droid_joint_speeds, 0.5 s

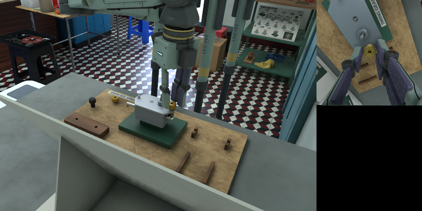R joints 6 100 -76 102 -77 101 -159, 564 347 121, 0 0 -100, -98 22 0, 24. Torso joints 618. Camera 967 666 437, -62 -56 -55, -69 72 5

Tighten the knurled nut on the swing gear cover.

[0.00, -0.01, 0.01, 0.00, 0.00, 0.01, -0.13, 1.00, 0.000]
